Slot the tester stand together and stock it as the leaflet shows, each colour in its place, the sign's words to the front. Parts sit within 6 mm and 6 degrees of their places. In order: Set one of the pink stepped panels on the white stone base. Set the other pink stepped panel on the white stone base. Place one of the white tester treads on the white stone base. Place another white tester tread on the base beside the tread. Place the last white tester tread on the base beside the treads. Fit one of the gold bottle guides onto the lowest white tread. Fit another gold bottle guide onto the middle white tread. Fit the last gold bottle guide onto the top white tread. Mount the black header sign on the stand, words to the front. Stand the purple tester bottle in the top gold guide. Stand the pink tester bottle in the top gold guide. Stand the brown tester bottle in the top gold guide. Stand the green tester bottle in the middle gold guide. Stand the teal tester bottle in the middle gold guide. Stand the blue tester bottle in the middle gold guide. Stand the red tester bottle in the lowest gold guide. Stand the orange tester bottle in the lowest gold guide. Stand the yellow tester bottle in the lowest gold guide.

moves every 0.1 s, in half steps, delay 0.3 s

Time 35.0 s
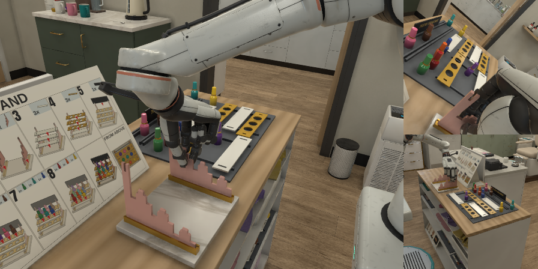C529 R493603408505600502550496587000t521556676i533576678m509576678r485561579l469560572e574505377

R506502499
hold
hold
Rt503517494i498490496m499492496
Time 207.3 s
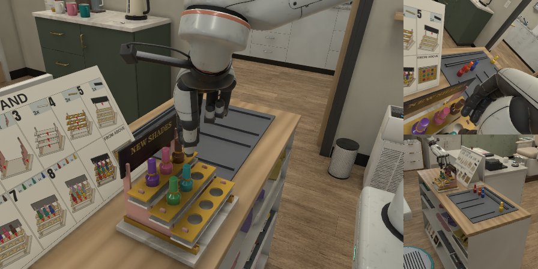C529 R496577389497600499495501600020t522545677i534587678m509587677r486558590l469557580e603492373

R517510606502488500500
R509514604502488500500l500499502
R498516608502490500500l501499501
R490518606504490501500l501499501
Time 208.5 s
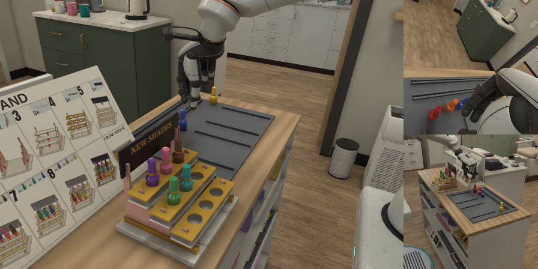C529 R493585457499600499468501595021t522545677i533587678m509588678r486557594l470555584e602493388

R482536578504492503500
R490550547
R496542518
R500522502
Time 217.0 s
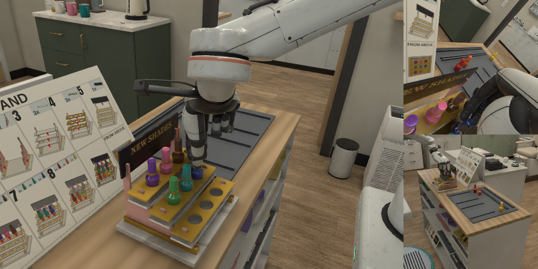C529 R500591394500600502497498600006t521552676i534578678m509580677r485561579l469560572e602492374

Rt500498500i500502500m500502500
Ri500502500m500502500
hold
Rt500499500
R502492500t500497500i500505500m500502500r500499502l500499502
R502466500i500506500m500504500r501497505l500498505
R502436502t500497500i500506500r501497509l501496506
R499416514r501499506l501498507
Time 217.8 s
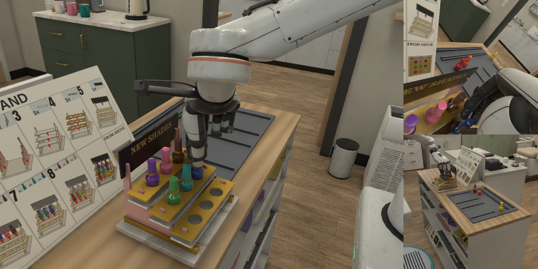C529 R500592394500600502497498600012t521549676i534581678m509583677r485561579l469560572e602492374

R494414527500498500500r500499504l501500505
R485426552500490500500r499500503l500501504
R478444573498480498500l501500502
R472470592498474498500r500500503l500500502
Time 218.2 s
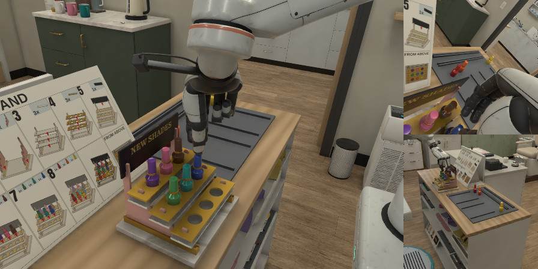C529 R500580395499600502497498600020t521546676i534587678m509587677r486558587l469556579e605492375

R469490600500474502500r500500503l501499502
R468510604500474502500
R470522602502474502500r500499502
R471536600501476504500
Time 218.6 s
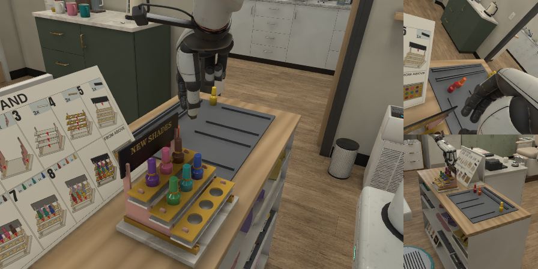C529 R495568409501600501484499599021t521545676i534587678m509587677r486558590l469556583e607491377

R472548594501478504500
R473560588501480504500
R474568582501480504500
R477572581501480504500
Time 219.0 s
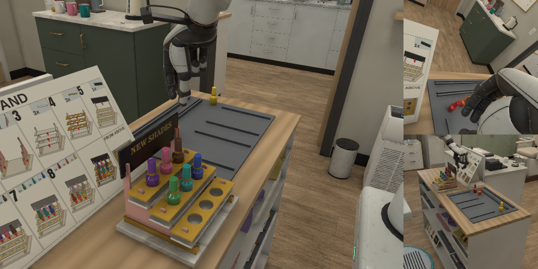C529 R487572431500600500465500594021t521545676i534588678m509587677r486557593l470556584e603492382

R478572575501482504500
R484566556501488504500
R493554533501494504500
R499530514
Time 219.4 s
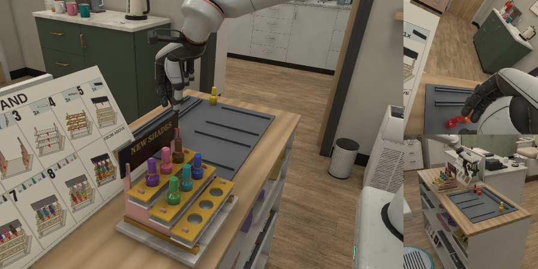C529 R481586450500600500450501587021t521545676i534588678m509587677r486557593l470556584e595495389

R502510502502500502500
hold
hold
hold
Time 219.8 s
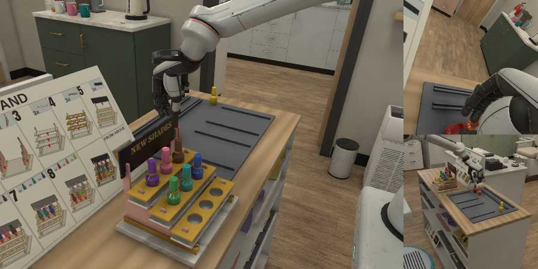C529 R478598459499600499445500584021t521545676i534588678m509587677r486557593l470556584e589499394

hold
R500498498
hold
hold
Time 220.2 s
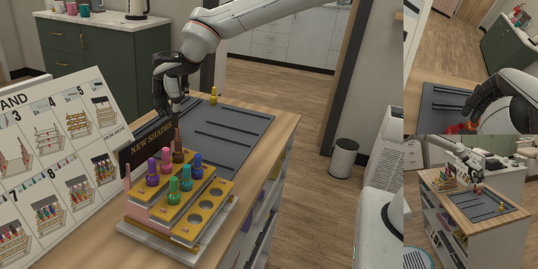C529 R478598458499600500445500584021t521545676i534588678m509587677r486557593l470556584e589499394

hold
R502516498
R502532498
R502538500
R502530500
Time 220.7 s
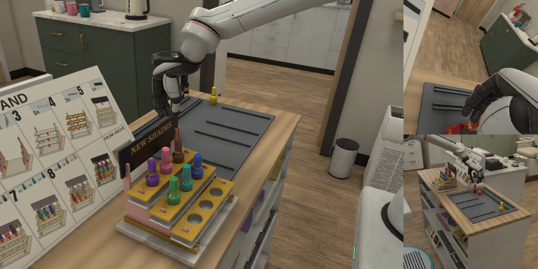C529 R478598458499600500445500584021t521545676i534588678m509587677r486557593l470556584e589499394

R502516498
R502504498
hold
Rt500502500i500498500m500498500
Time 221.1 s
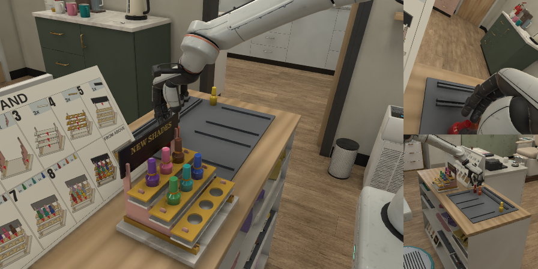C529 R478605458499600500445500584021t521545676i534588678m509587677r486557593l470556584e587500395

Rt500504500i500495500m500496500
Rt500504500
Rt500504500i500495500m500496500
Rt500504500i500495500m500496500
Rt500504500i500495500m500496500
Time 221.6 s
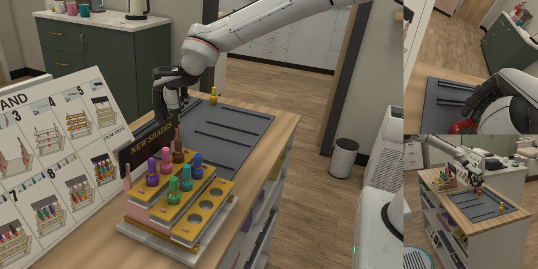C529 R478606458499600500445500584017t521547676i534586678m509585677r486557593l470556584e587500395

Rt500499500i500495500m500496500
Rt500502500i499499500m500499500
R502500500t501507498i499498499m500499499r500500499l500500499
Rt501512496i499497498m500498498r500500496l501500496
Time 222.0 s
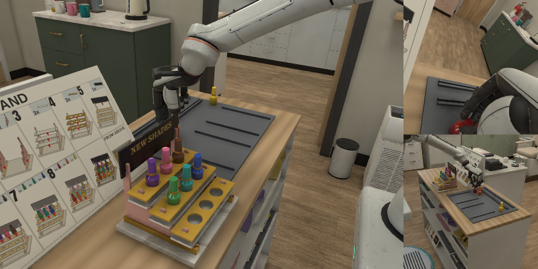C529 R478606458499600500445500584009t521550677i534580678m509581678r486557593l470556584e587500395

Rt501512496i499495498m499496498
Rt501511497i499494498m499494498r500500496l501501496
Rr500500496l501501496
Rr500501496
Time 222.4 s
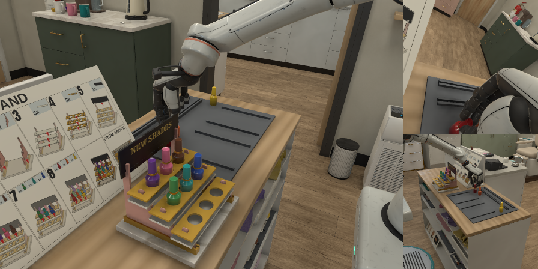C529 R478606458499600500445500584007t521551676i534579678m509581678r486557592l470556583e587500395

Rr500501496l500501497
R502494498r500501496l500501497
R505466497
R506436489r499501496l500501497
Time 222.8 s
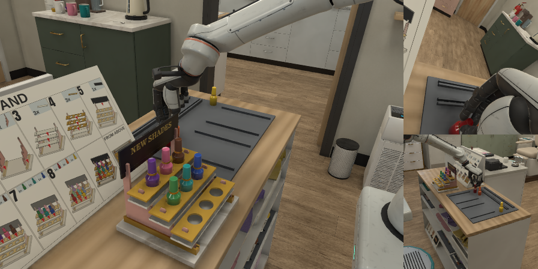C529 R478606458499600500445500584006t521552676i534578678m508580678r486557586l470557578e587500395

R517420469502502500500
R530424447500506500500
R540434429500512500500r500502498l500501499
R546450418498514498500
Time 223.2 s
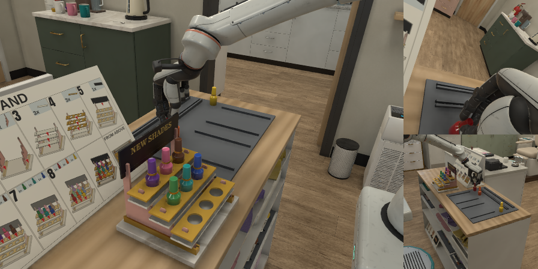C529 R478599457499600500445499584006t521552676i534578678m508580678r486558582l470558575e590498394

R547458412498512498500
R547458412498512498500
R549458412498514498500
R549458412496514497500
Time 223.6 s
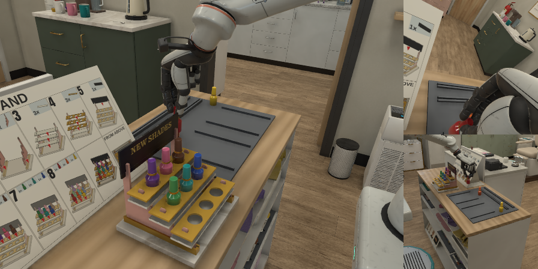C529 R486586442498600501452499588006t521552676i534578678m508580678r486560580l469559573e602493385

R549458412496512497500
R548458408497512495500
R543462405497514495500
R535466403497516495500
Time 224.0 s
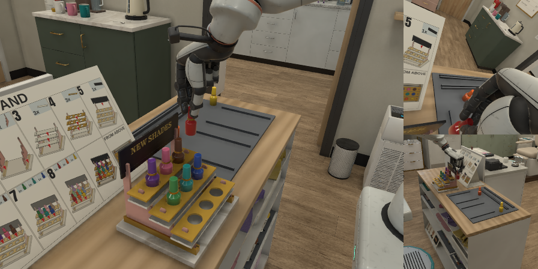C529 R497577423497600501461498592006t521552676i534578678m508580678r486560580l469559573e615490379

R519478400497518495500
R504488395496520497500
R488502393496522497500
R476514399496524497500
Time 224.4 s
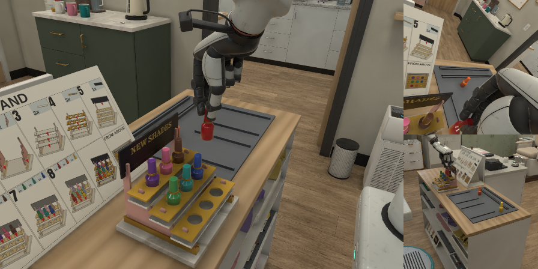C529 R506568403498600501471499596006t521552676i534578678m508580678r486560580l469559573e623489377

R472536410497522495500
R476552428496520497500
R483566447496512499500
R490572469
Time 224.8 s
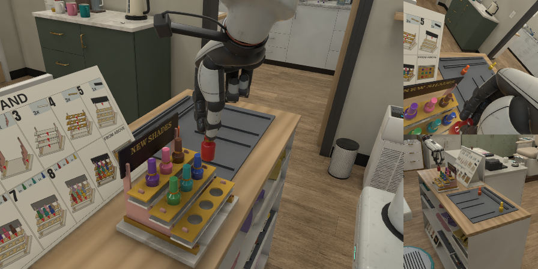C529 R504568380498600500488499599006t521552676i534578678m508580678r486560579l469559573e613490374

R497570487
R500558498
R502534500
hold
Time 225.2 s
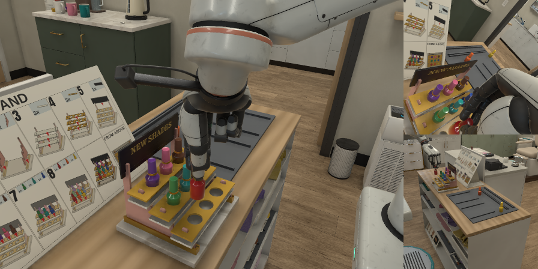C529 R500582367500600500497500600006t521552676i534578678m508580678r486560579l469559573e600493368

hold
hold
hold
hold
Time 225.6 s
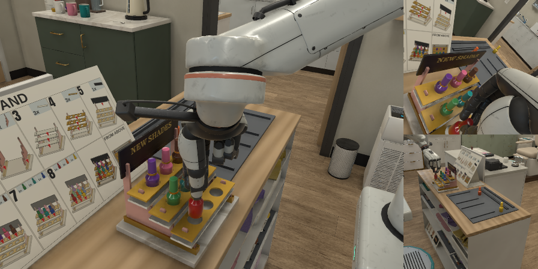C529 R500590366500600499497501600006t521552676i534578678m508580678r486560579l469559573e598494368

R502500502
hold
R504498503
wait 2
Rt500510497m500494497r499501500
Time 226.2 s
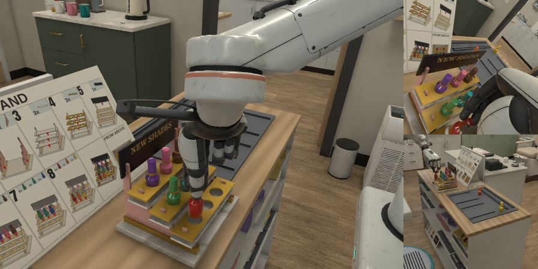C529 R500590367500600499497501600006t521552676i534578678m508580678r486560579l469559573e598494368

R502500500
R500504500504500499500
R500508500
R500510500
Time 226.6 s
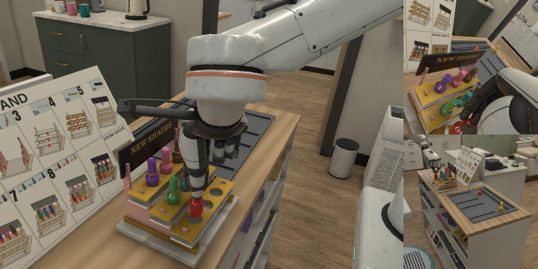C529 R500590367500600499497501600006t521552676i534578678m509580678r486560580l469560573e599494368

R502510502
R502510500
R504512501
R504516501
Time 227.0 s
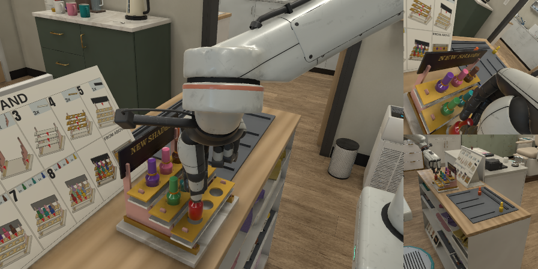C529 R500592367500600501497499600006t521552676i534578678m509580678r485560580l469560573e597494367

R502518502
R502516500
R502512500
hold
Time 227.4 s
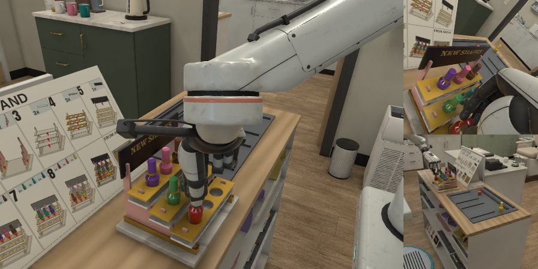C529 R500596367500600501497499600006t521552676i534578678m509580678r485560580l469560573e596495367

hold
hold
Rt500505499i499497499m500497499
Rt500499500i500499500m500499500
Ri500501500m500501500
